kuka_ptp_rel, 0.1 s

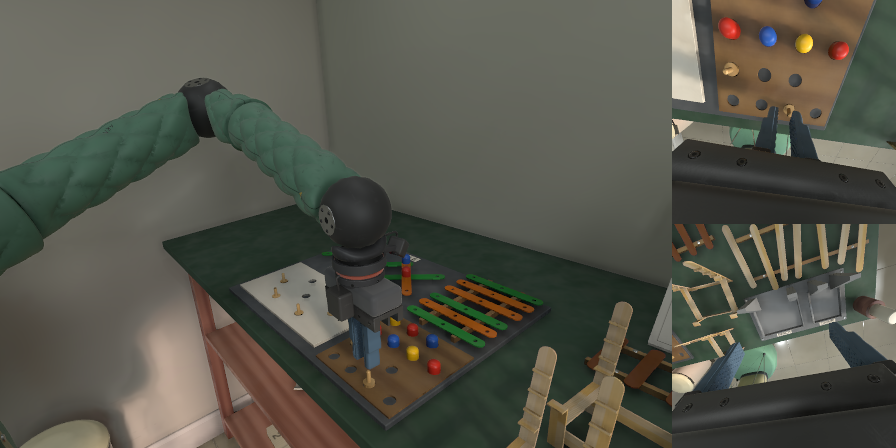R joints -19 123 23 104 120 -83 25, 679 -512 254, 0 0 -100, 0 -100 0, 110. L joints 109 25 -105 121 -79 76 -88, 580 -51 56, 0 0 -100, 0 -100 0, 16. Torso joints 461. Base. Camera 309 -446 422, 49 80 -34, 83 -55 -9

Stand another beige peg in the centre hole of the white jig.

L: PTP_REL {A1 -0.05, A2 -0.03, A3 -0.01, A4 0.00, A5 -0.06, A6 -0.03, A7 0.04}
